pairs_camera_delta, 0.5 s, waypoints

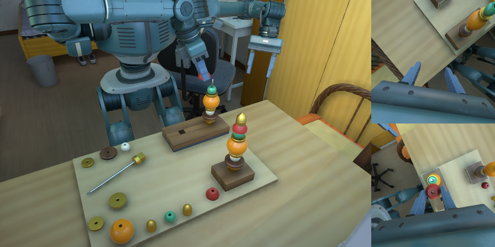R 54 -156 800, 33 68 65, 27 59 -76, 36. L 266 -187 940, -17 95 26, -91 -25 32, 60. Base. Camera 1404, 0 -79 -62

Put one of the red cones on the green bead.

R: position x=+24 y=-2 z=+8 grip=-11
